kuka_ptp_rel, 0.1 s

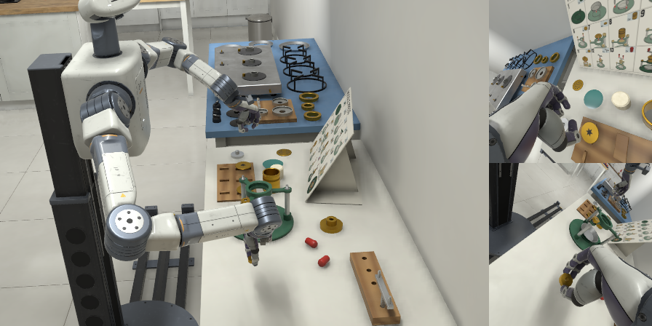R joints 22 62 -35 98 99 -76 -81, 421 -314 110, 0 -1 -100, -11 99 -1, 19, tips 15 27 124, 24 62 126, 6 60 125, -10 43 56, -22 42 51. L joints 49 72 -72 128 32 -90 105, 441 355 172, -1 0 -100, -70 -72 0, 12, tips 17 -28 107, 17 -66 108, 7 -44 74, -10 -40 66, -21 -39 59. Torso joints 739. Base. Camera 390 -1558 1047, 1 89 -47, 100 -4 -4

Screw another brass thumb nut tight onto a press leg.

R: PTP_REL {A1 2.29, A2 -2.63, A3 -1.01, A4 1.69, A5 -2.89, A6 0.48, A7 6.42}
R: GRIP(3.8)
R: SET_index({index_x -0.9, index_y -1.3, index_z -1.1})
